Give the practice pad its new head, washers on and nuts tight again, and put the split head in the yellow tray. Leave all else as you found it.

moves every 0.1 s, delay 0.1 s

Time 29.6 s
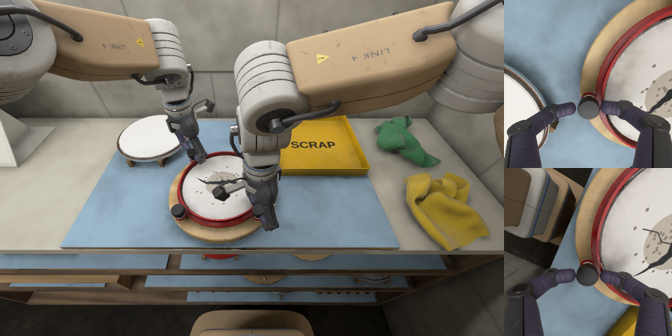C549 R506606311500600500458500591031t500476630i500523631e555516299 L462606355500600500567500426031t500524630i500477631e443517301 E500549

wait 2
L500498498
hold
R500499498
R500498497 L500498497
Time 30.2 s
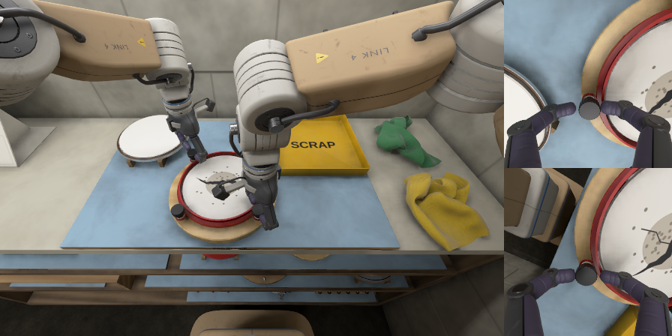C549 R506606312500600500458500591031t500476630i500523631e555516299 L462606356500600500567500426031t500524630i500477631e443517301 E500549

R500498496 L500498496
hold
hold
hold
R501499499500499500500t500504500i500495500 L500499498500499500500t500495500i500505500
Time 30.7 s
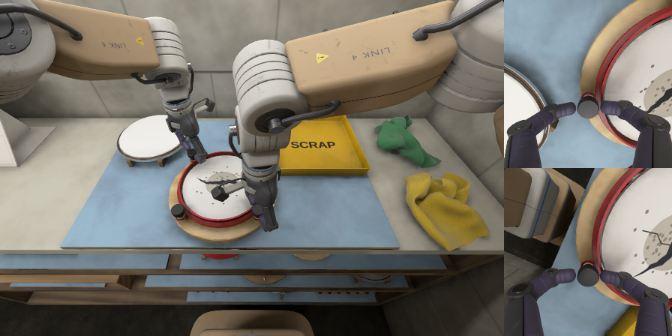C549 R506606311500600500458500591031t500476630i500523631e555516299 L462606355500600500568500426031t500524630i500477631e443517301 E500549

hold
R500499499500499500500i500495500 L500499498500499500500t500495500i500505500
R500499499500498500500t500503500i500500499 L500498498500498500500t500502500i500501500
Rt500508495i500485491 Lt500492495i500516492
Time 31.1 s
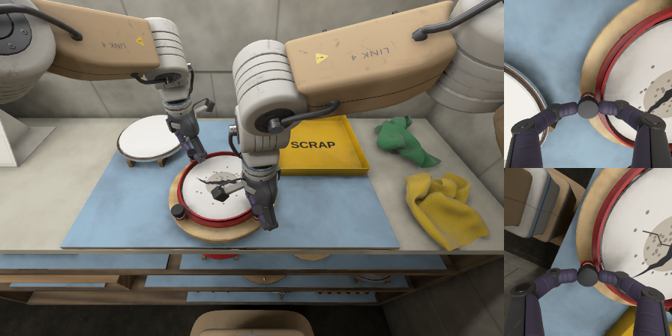C549 R506606311500600500457500590024t500479630i500520631e555516299 L462606355500600500569500427023t500520631i500480631e443517301 E500549

R501499499500499500500t500517489i500471480 L500499498500499500500t500482488i500529479
R501498499500499500500t500524482i500464469 L500499498500499500500t500475482i500536468
R501498498500498500500i500464470 L500499498500498500500i500535469
R501498498500495500500t500526481i500462468 L500499498500495500500t500474482i500537468
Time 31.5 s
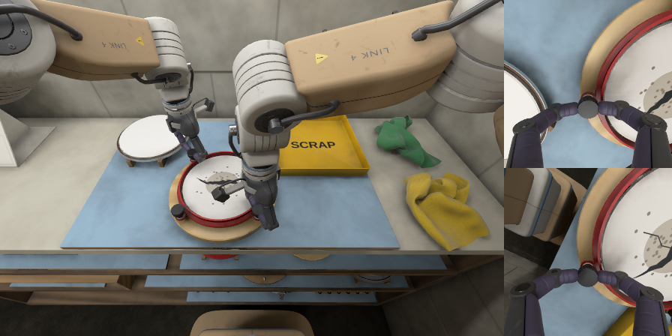C549 R506606311500600500455500589021t500481630i500519630e555516299 L462606355500600500570500429021t500519629i500481630e443517301 E500549

R501498499500491500500 L500499498500491500500
R501499499500488500500 L500499498500487500500
R501499498500484500500 L499499498500484501500
R501499498500478500500 L500499498500479501500
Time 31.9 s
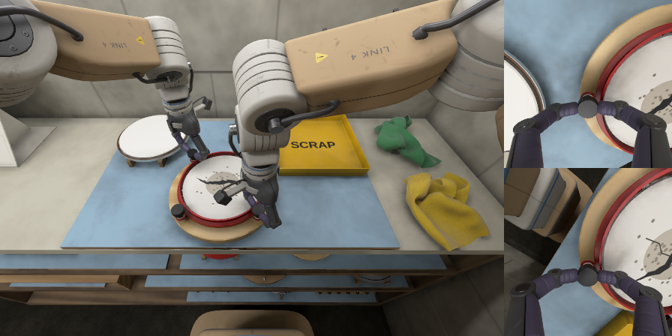C549 R506606311500600500443500582021t500481630i500518631e555516299 L462606355500600500579499439021t500519630i500481631e443517301 E500549

R500499499500473500500 L500499498501473500500
R500499499500466500500 L500499498501465500500e503517504
R500499498500458501500 L499499498500458500500
R500499498500450501500e496490495 L500499498500451500500
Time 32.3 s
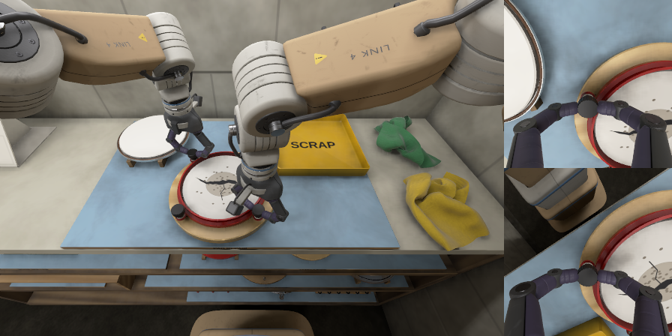C549 R506606311500600500414500550021t500481630i500518631e554514298 L462606355500600500598500479021t500519630i500481631e443521302 E500549

R500499498500444500500 L500499497500444500500
R500499498501441500500 L500499497500441500500t500475481i500538466e508511501
R499499498500440500500 L500500497500440500500e507508500
R499500498500442500500 L500500497500442501500e506504500
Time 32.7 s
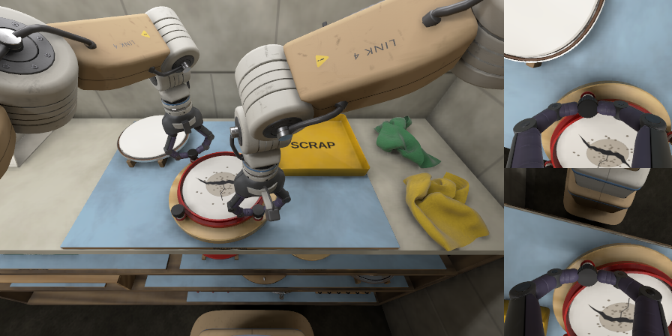C549 R506606311500600500402500480021t500481630i500518631e553509295 L462606355500600500587500549021t500519630i500481631e444526303 E500549

R499500498500440500500 L500500497500441500500e504503498
R499500498500441500500e498499498 L501500497500442500500e503503500
R499500498500441500500 L501500497500442500500e503502501
R499500498500441501500e501503502 L501500497500441500500e504503500
